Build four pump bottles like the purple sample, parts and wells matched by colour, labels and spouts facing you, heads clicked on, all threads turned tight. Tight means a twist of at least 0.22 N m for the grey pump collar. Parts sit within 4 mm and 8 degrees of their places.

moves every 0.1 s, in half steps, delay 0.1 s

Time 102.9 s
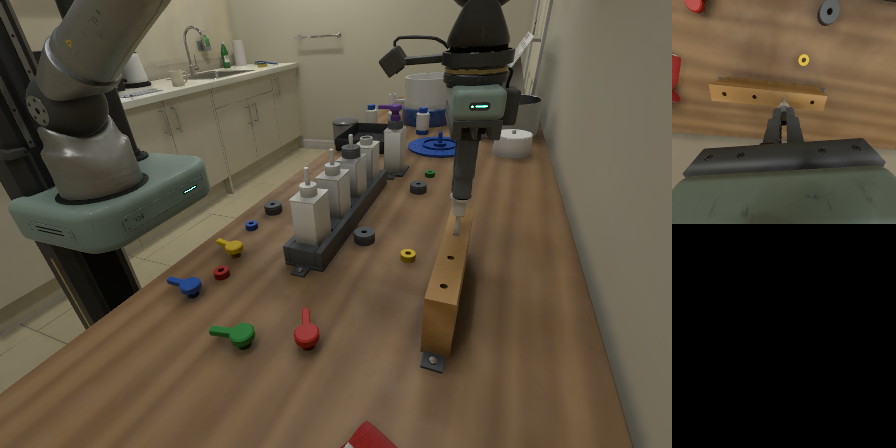C529 R536541349500600500521500598006e453468382

R497390510500498500500
R494414525500494500500
R485450560500486502500
R474476595500478502500
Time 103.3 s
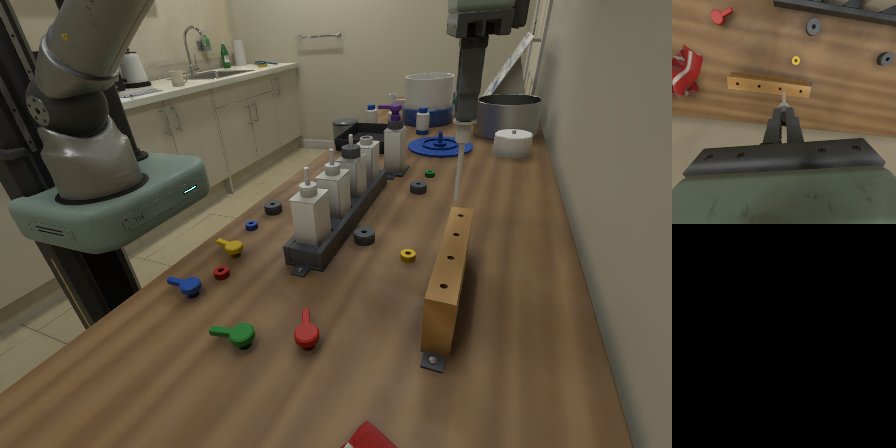C529 R535522356500600501516499599006e449461386

R468488615500472500500
R467492623500470500500
R467492625500470500500
R467490625500470500500
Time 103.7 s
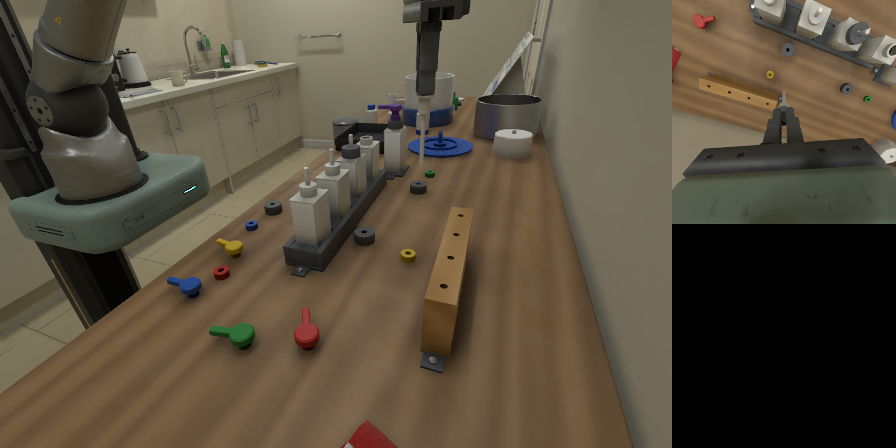C529 R527520383500600500493500600006e439448398

R467490623500472502500
R467492625502472502500
R467492625502470500500
R467492623500470500500
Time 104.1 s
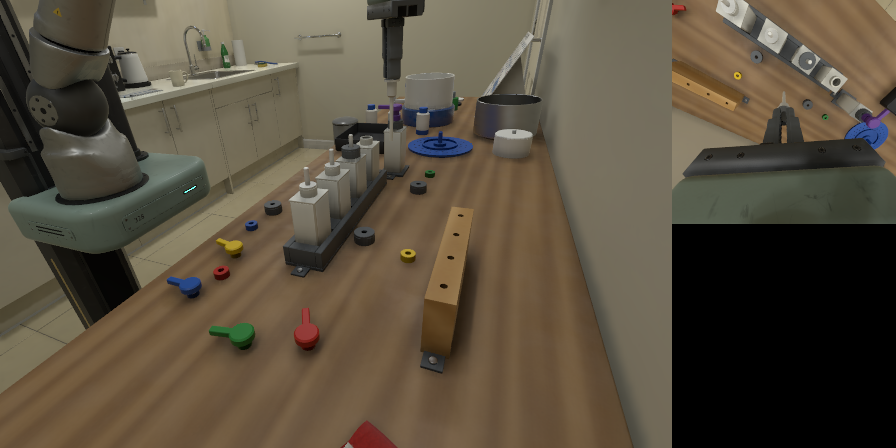C529 R521518407500600500474500597006e433442405

R468492619500472500500
R471498607500476500500
R480514574502482500500
R489528539502490500500
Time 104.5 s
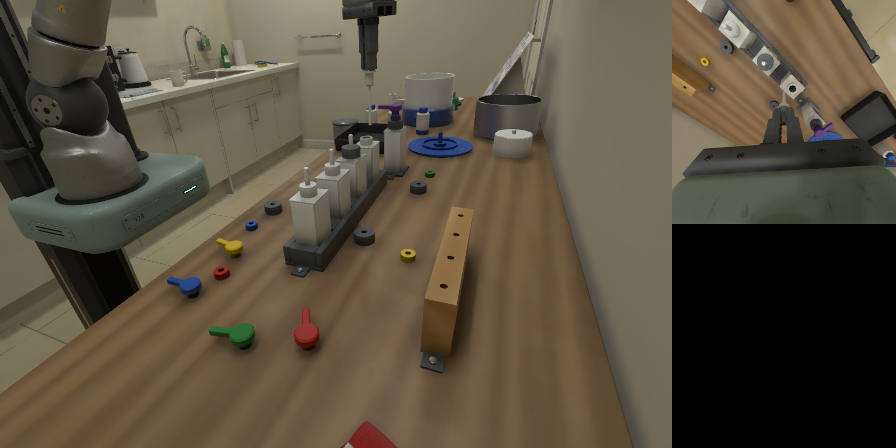C529 R514518433500600500454500589006e428438413

R497524514
hold
hold
hold
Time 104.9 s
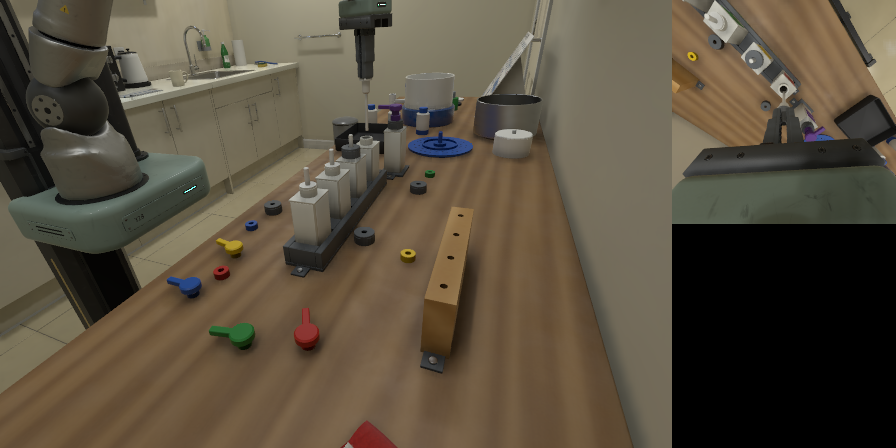C529 R513521435500600501453499588006e428439414

hold
R498514498498500502500
R496532498
R498556498
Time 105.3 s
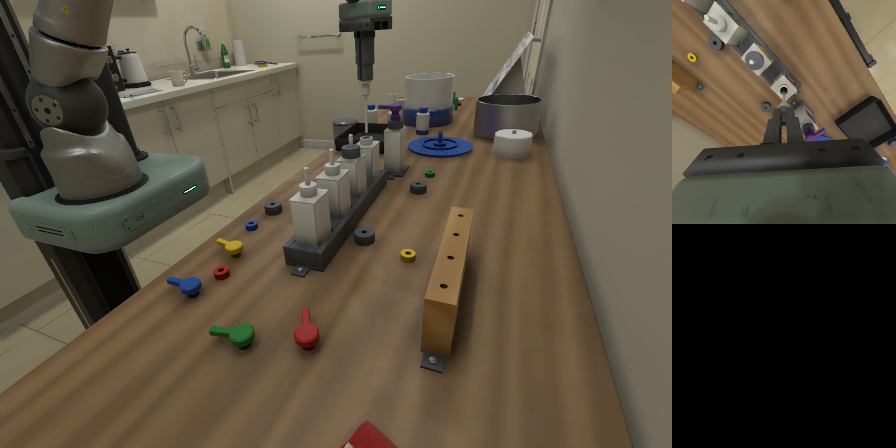C529 R513524434499600500453500588006e429439414

R500570498
R500576500
R500570502
R500556500
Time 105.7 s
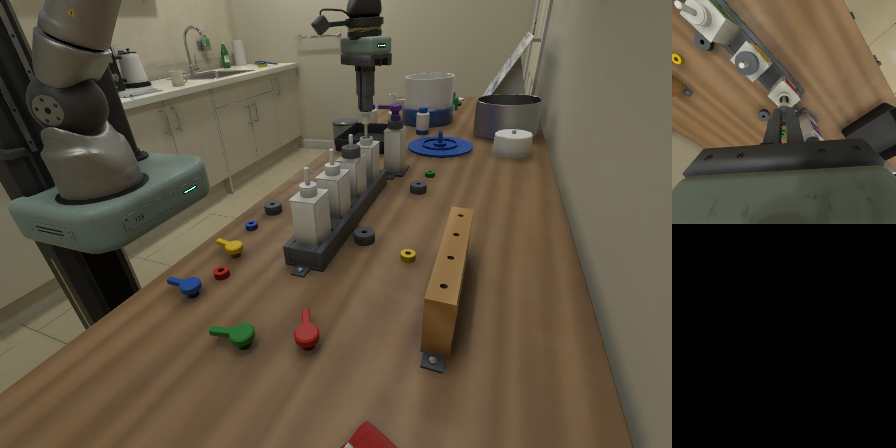C529 R513540434499600500453500588006e434443414

R500544500
R500534500
R500528500
R500520498
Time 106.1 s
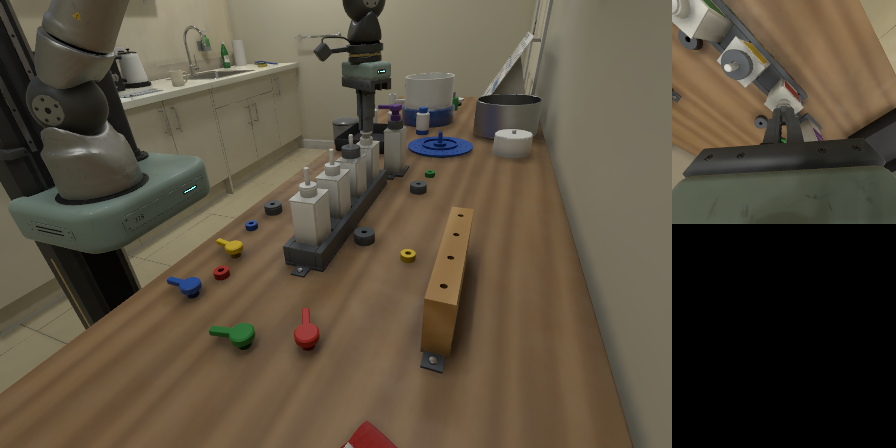C529 R513548434499600500453500588006e437444414

R500512500
R500504500
hold
hold
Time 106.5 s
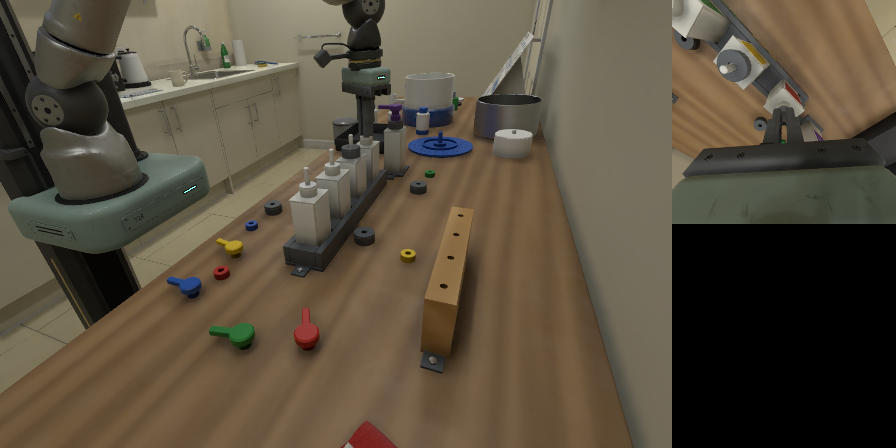C529 R513549434499600500453500588006e438445414

R500504500500500500517
hold
hold
hold
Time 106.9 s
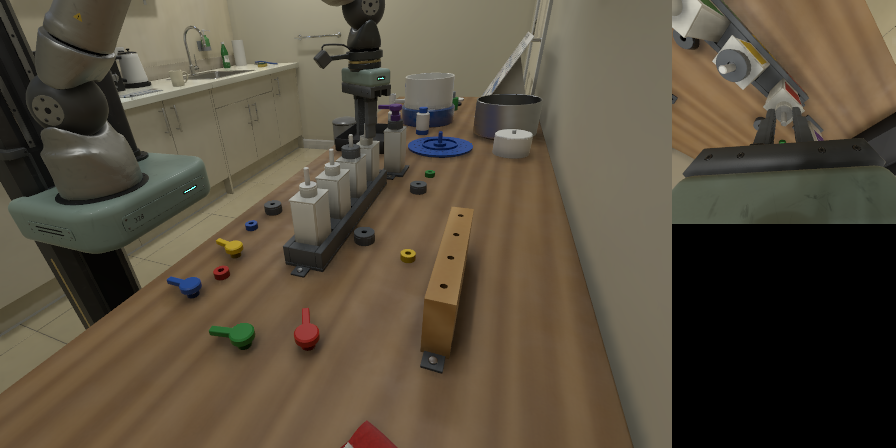C529 R513550434500600500453500588023e438445414

R502484500500498500500
R504454498500496500500
R520434496500484500500
R543438492500462500500
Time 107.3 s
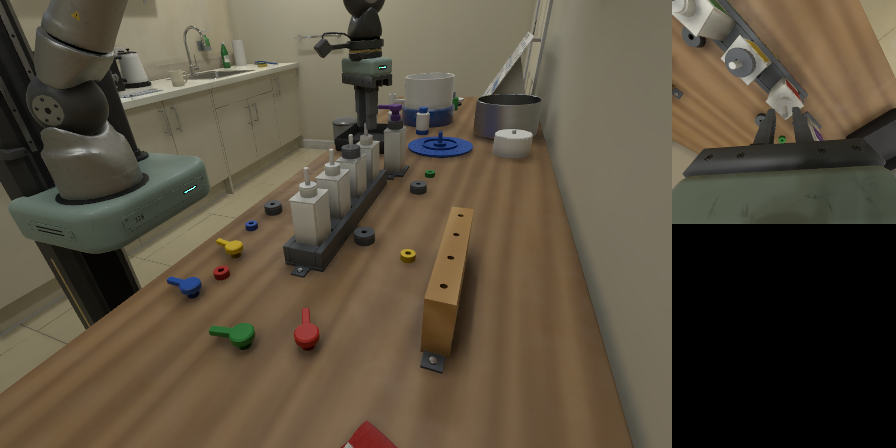C529 R514543434500600500450500587023e436444414

R563470486500446500526
R569510484500438500500
R565556486500440500500
R557594489500448500500
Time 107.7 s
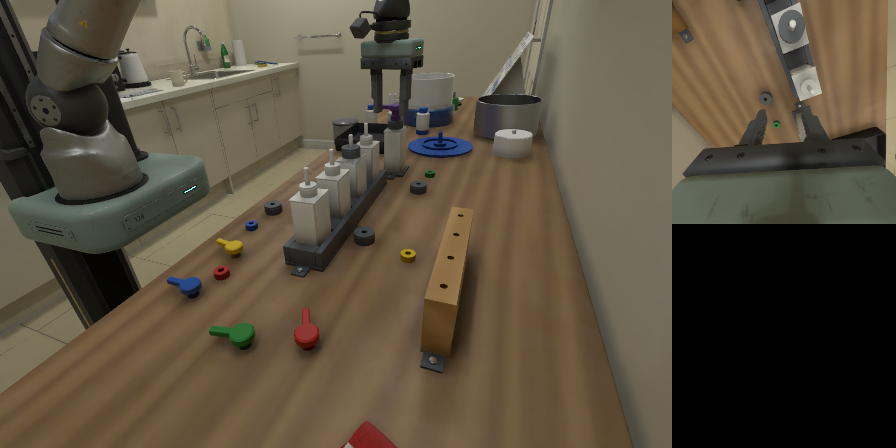C529 R527540431500600500420500560049e443449411

R553614489500454500500
R551618489500454498500
R539608491500464498500
R524586494500478498500
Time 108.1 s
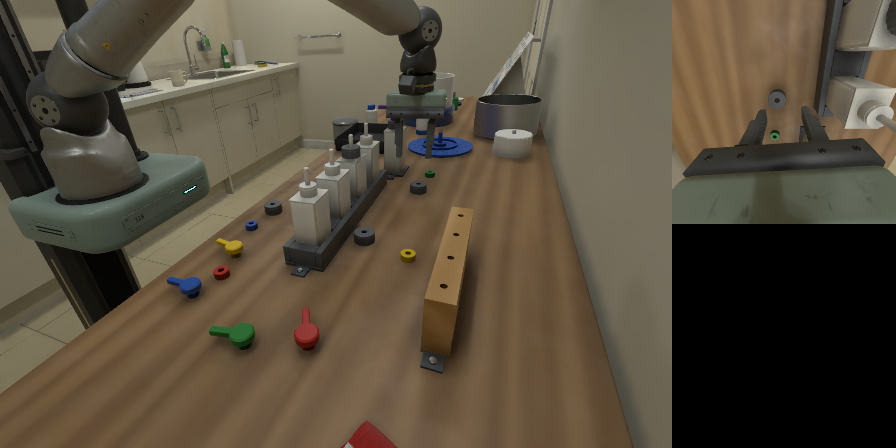C529 R538564429499600500404500528049e458466408

R512556499500490498500
hold
R500504500
hold
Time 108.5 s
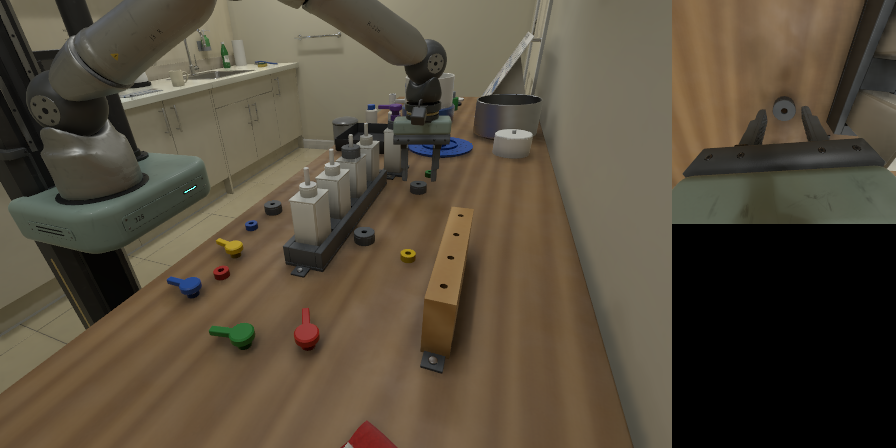C529 R541574428500600500402500521049e463475408

R500500500
R500506502
R500518502502500500500
R500528500
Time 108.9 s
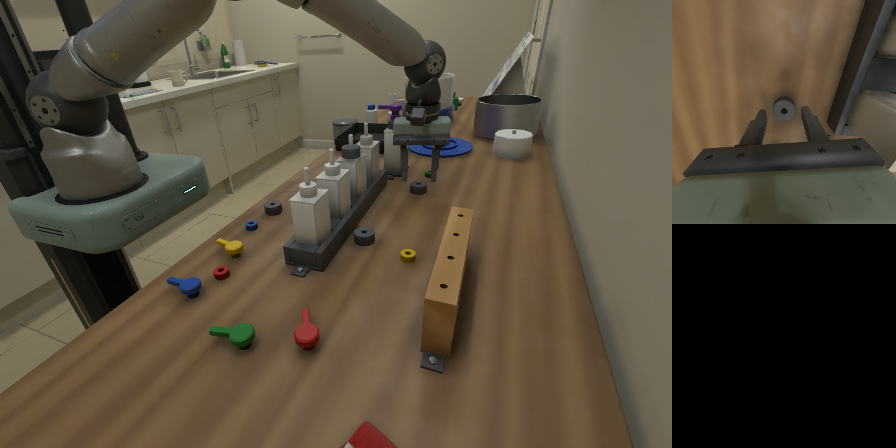C529 R541576429500600500402500521049e463475408

R498530500
R498524502500500500491
R500512500
hold
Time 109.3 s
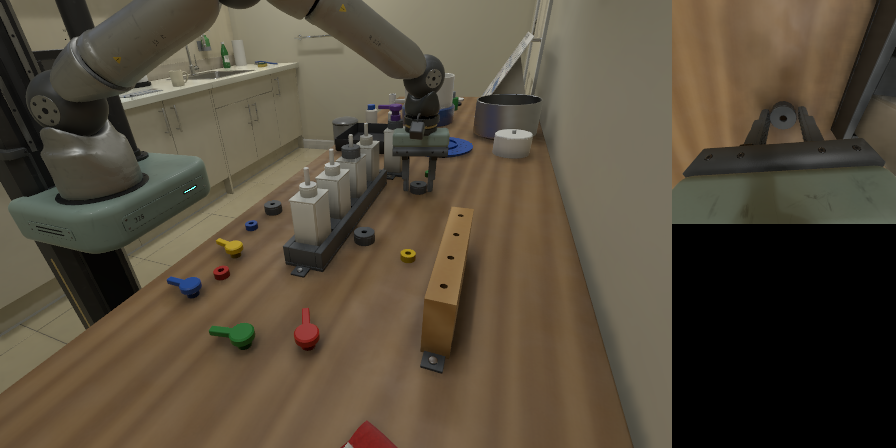C529 R541581429500600500402500521040e464478408

hold
R500500500500500500491
hold
hold
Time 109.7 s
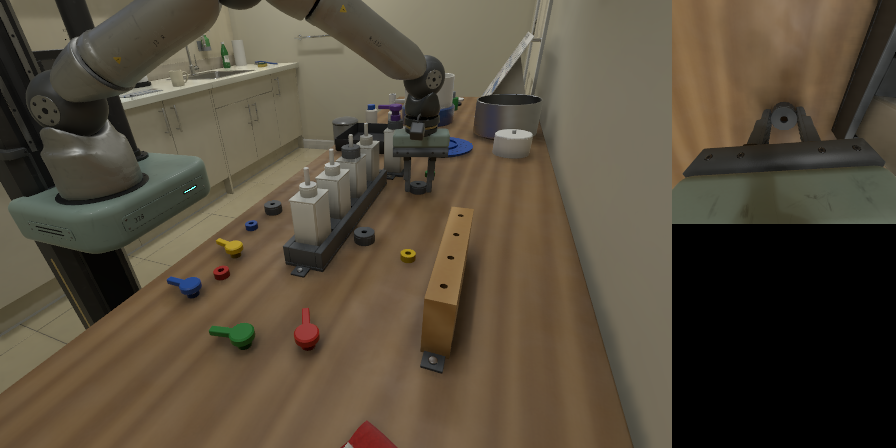C529 R541581429500600500402500521035e464478407

hold
R500500500500500500495
hold
hold
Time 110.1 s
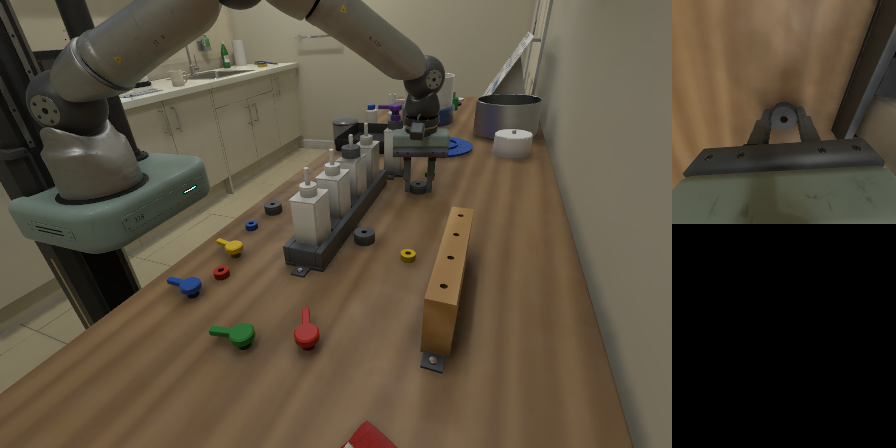C529 R541581429500600500402500521035e464478407

R494472501500496500500
R486440503500488500500
R472412506500478500500
R463398509500470500500
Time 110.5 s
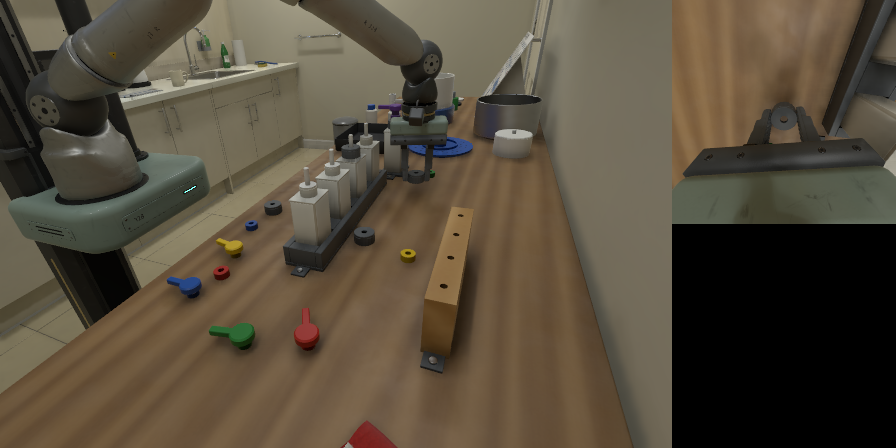C529 R538572429500600500401500515035e462473407

R457388508500466500500
R455388508500464502500
R453394510500462502500
R451402510500460500500
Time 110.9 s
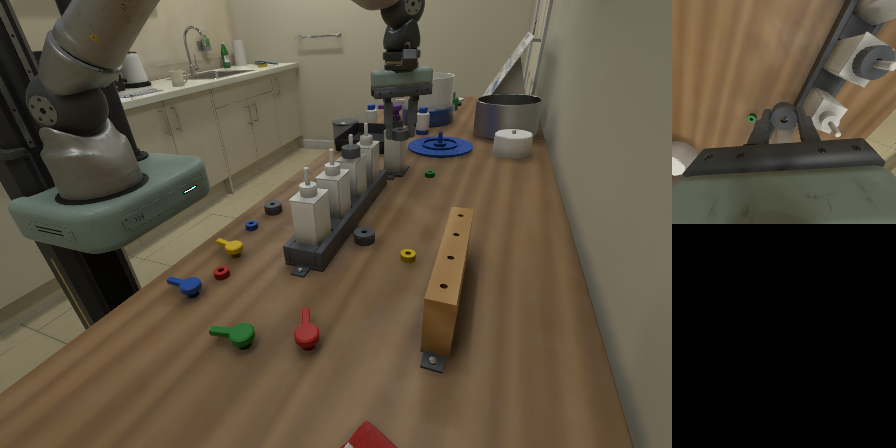C529 R528545431501600500401501485035e447454404

R439430513500450500500
R429466516500444502500
R445500511498456502500
R470522507500476500500
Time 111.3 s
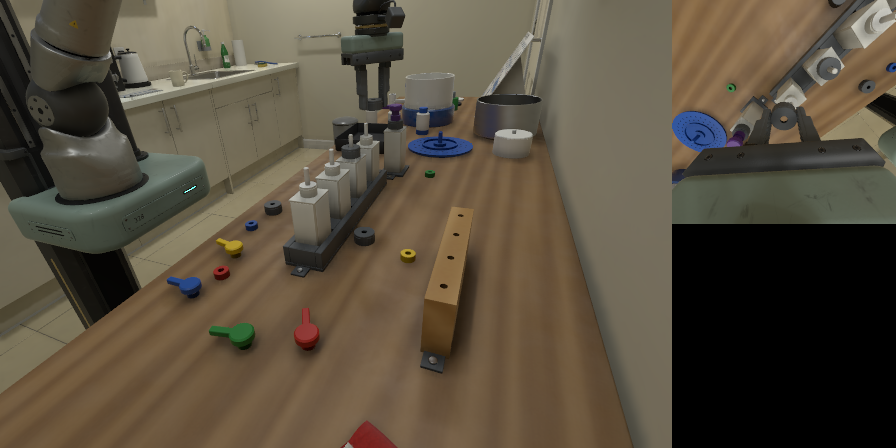C529 R514536434501600500413500450035e436445402

R490520503500490500500
R496506500
R500500500
hold
